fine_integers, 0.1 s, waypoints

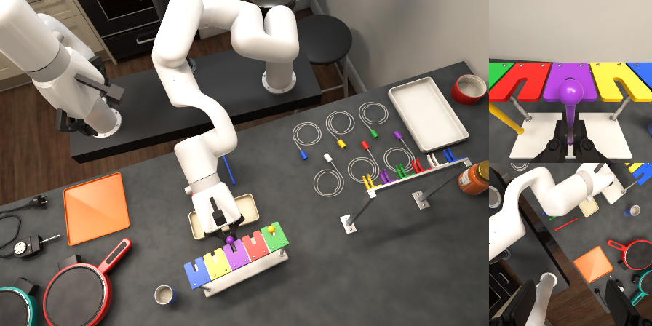R 361 -154 412, 4 10 -99, 86 -50 -2, 89. L 636 37 128, 89 17 -42, 18 -98 0, 6. Camera 822 96 1015, -40 3 -92, 24 97 -8
36055,-15379,41223,-26627,-15288,-1280,8900,63625,3749,12841,-25590,-2313,-16248,615

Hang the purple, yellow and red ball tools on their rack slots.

36055,-15381,41223,-26625,-15286,-1277,8900,65014,4025,12752,-25845,-2340,-15906,0
